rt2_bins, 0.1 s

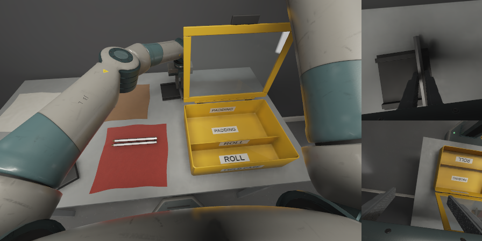R 482 -572 1321, 0 0 -100, 0 100 0, 128. L 798 -66 880, 19 2 -98, 8 -100 -1, 15. Base. Head -6 54. Camera 130 -10 1459, 58 -6 -82, -10 -100 0

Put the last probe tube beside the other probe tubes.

0 128 128 128 128 128 128 0 128 128 128 128 128 128 235 128 128 128 128 128
